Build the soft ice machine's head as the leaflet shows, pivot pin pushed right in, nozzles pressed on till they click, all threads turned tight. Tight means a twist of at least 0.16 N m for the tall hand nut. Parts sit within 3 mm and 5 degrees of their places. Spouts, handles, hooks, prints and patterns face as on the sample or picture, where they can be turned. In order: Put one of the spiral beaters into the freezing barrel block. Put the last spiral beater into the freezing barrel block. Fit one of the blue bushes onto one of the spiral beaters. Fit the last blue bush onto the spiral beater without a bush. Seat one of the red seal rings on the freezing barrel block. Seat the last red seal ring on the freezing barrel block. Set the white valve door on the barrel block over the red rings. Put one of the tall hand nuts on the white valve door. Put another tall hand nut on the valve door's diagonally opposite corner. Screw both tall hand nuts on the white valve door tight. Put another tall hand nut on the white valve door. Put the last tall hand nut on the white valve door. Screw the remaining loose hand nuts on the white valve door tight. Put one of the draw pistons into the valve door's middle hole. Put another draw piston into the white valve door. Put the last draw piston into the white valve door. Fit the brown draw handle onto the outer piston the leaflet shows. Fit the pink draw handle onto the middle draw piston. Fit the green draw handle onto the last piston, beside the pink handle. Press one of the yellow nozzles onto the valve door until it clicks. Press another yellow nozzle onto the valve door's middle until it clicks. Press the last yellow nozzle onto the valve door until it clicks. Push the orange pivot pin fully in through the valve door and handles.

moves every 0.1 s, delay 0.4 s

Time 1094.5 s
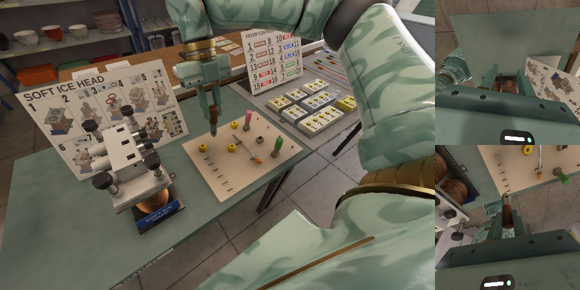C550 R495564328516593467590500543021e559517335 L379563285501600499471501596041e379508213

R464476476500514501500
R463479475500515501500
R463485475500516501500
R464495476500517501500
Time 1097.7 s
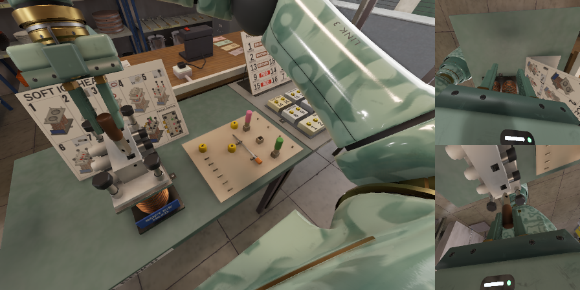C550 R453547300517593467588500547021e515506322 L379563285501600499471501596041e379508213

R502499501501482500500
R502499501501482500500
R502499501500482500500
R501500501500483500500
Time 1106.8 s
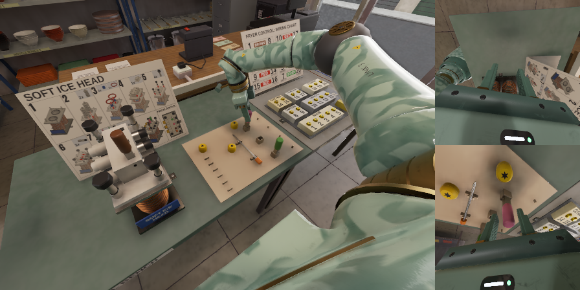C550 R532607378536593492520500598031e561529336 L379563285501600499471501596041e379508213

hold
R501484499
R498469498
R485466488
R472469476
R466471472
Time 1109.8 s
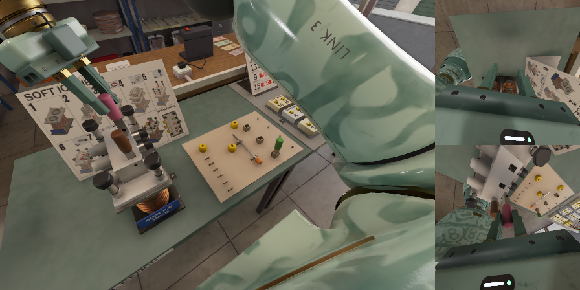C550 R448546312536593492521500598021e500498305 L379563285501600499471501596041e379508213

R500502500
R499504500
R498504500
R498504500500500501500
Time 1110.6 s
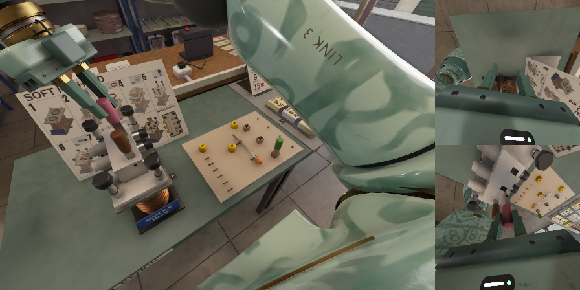C550 R447549312536593492521500598021e498500305 L379563285501600499471501596041e379508213

R499505500
R500504500
R501504499
R501505499e502505505
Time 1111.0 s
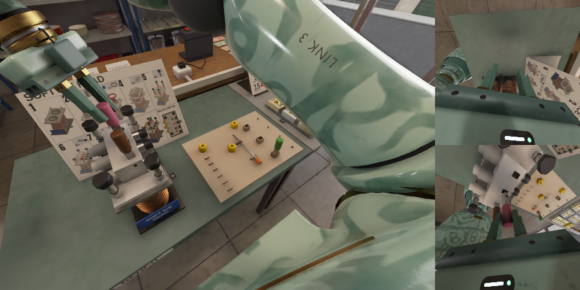C550 R446551312536593492521500598021e497501305 L379563285501600499471501596041e379508213

R501505500e501507506
R501505500e501505504
R500505499e502503502
R500505499
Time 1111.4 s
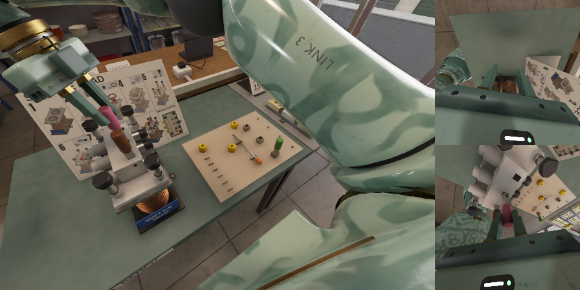C550 R445553312536593492520500598021e497502305 L379563285501600499471501596041e379508213

R500505499
R501505500
R501505500
R500505499
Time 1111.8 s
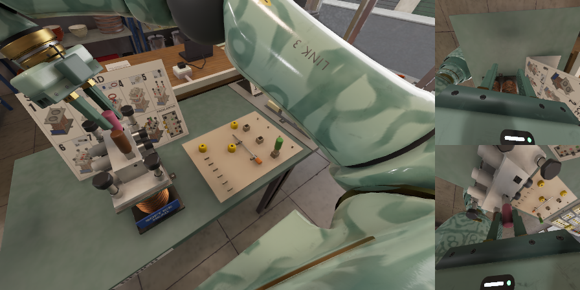C550 R445556312536593492520500598021e497505308 L379563285501600499471501596041e379508213

R500505499
R501505500
R501504500
R500499500
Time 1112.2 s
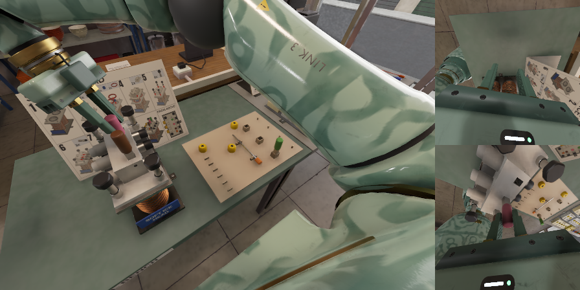C550 R445559312536593492520500598021e497506308 L379563285501600499471501596041e379508213

hold
hold
hold
hold
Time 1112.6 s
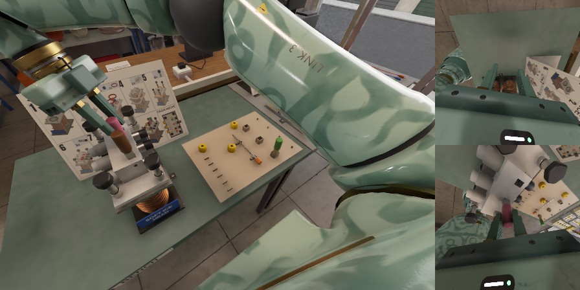C550 R445560313536593492520500598021e497507309 L379563285501600499471501596041e378508214

hold
R501500500500500500510
R501500500500500500509
hold
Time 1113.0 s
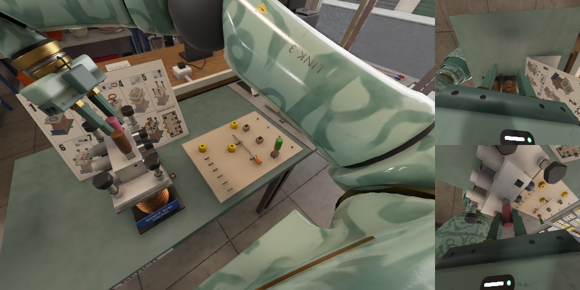C550 R445559312536593492520500598021e497507309 L379563285501600499471501596041e379508213

hold
R500498499
R501492499
R501485500
R501479500
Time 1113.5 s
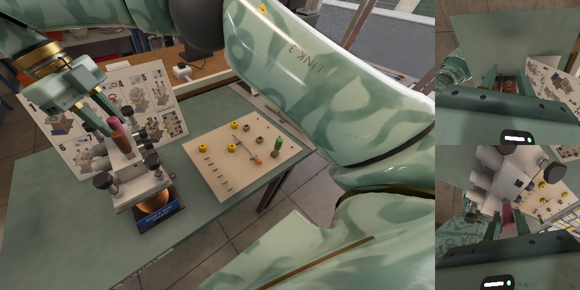C550 R445560313536593492520501598030e497507309 L379563285501600499471501596041e379508213

R503475500500501500500
R518473503500508500500
R534474507500515500510
R541481510499518500500
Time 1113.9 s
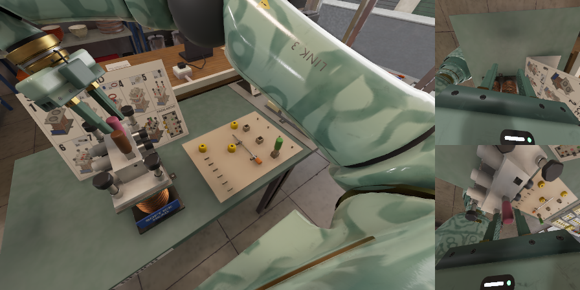C550 R445556313536593492520501598030e497505308 L379563285501600499471501596041e379508213

R542490510499518500500
R543502510500518500500
R546511511500518499500
R547519512499518499500
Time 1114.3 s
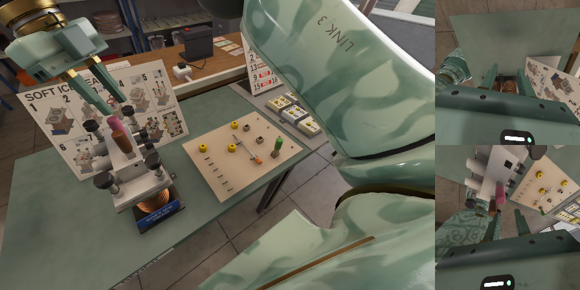C550 R455544315534593487535501594040e510497314 L379563285501600499471501596041e379508213

R545523511499517500500e551526526
R545525510500517500500
R545525511500518499500
R544525511500518499500
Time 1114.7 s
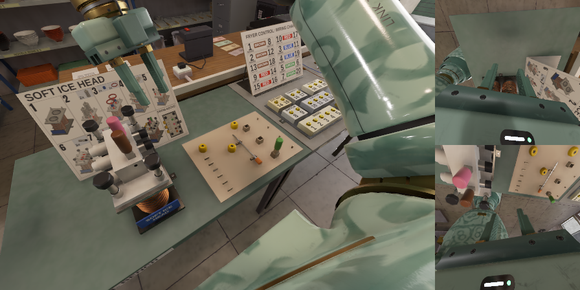C550 R474546320529593478559501581040e533501327 L379563285501600499471501596041e379508213

R543525511500518499500
R543525511500518500500
R543525511500518500500
R542524511500517499500
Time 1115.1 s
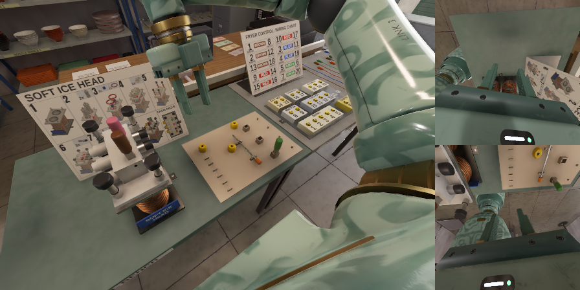C550 R494558325522593470578501562040e556513334 L379564285501600499471501596041e379508213

R542524511500517499500
R542525511499517500500
R543525512500518500500
R542524512500518500500
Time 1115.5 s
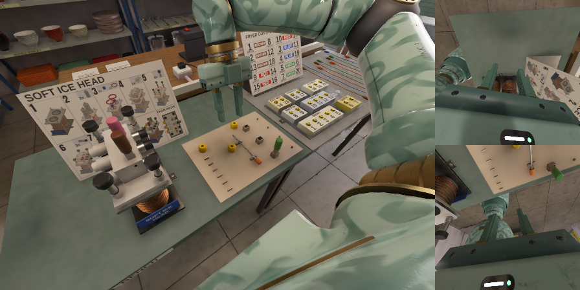C550 R511568329514593466591501541040e573520333 L379564285501600499471501596041e378508213

R542524512500517499500
R542525512500517499500
R540524512500517500500
R532519509501513500500
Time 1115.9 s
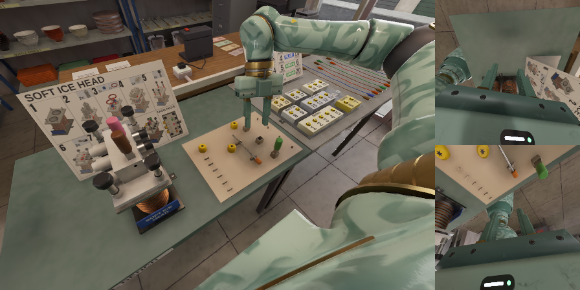C550 R532580335503592462599501511040e597530322 L379563285501600499471501596041e378508213

R522512506501509499500
R511505503
R503501501500501500500
hold
